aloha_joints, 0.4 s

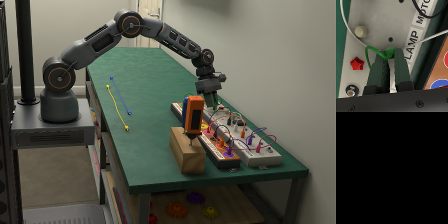R joints -2 46 73 -28 53 82, 659 -51 69, 20 -36 -91, -90 -43 -2, 11. Torso joints 418. Base. Camera 41 -1372 576, 29 89 -36, 96 -28 8
[-0.031, 0.808, 1.269, -0.482, 0.924, 1.434, 0.12, 0.418, 0.000, 0.000, 0.000]

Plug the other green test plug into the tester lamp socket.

[-0.008, 0.826, 1.233, -0.474, 0.930, 1.401, 0.00, 0.418, 0.000, 0.000, 0.000]
